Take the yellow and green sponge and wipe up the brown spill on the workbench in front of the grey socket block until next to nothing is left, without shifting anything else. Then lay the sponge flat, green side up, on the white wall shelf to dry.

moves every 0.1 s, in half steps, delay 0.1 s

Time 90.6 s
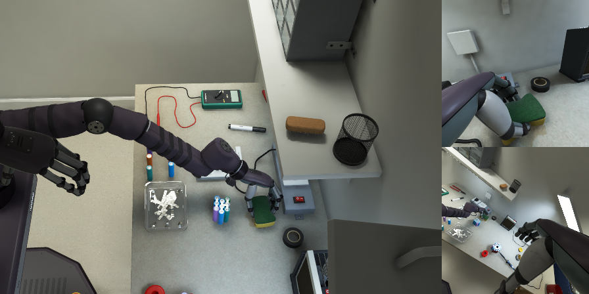C552 R432698385500600500600500508114t515476637i521609641m504609641r487610636l472611618e345702346 L559845459524586454403517483041t517491640i521435641m504436641r488443635l473439621e434767482

L493508452
L471510458
L452512469
L444512479
L454512503
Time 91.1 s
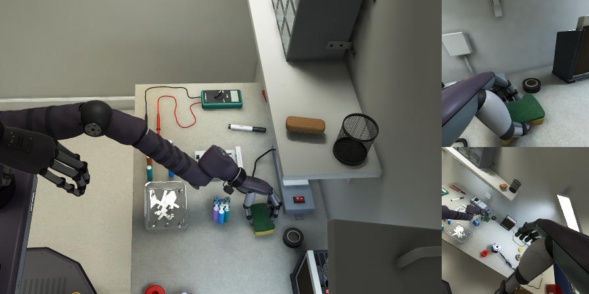C552 R432698384500600500600500508114t515476637i521609641m504609641r487610636l472611618e344702346 L554844452524585453403518483041t517491640i522434641m504435641r487439636l473439621e433761476

L470512524
L485512546e498496526
L497512554e505512542
L523510548e509540552
L544508539e515568546
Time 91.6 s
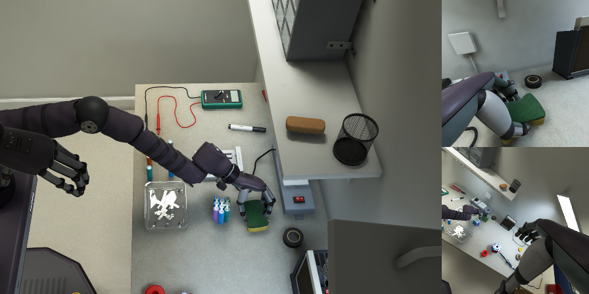C552 R432698384500600500600500508114t515476637i521609641m504609641r487610636l472611618e344702346 L553845457524585454403518483041t517491640i522434641m504435641r488442636l473439621e433759479

L536490538
L511466542
L485448554
L469438564
L471454554
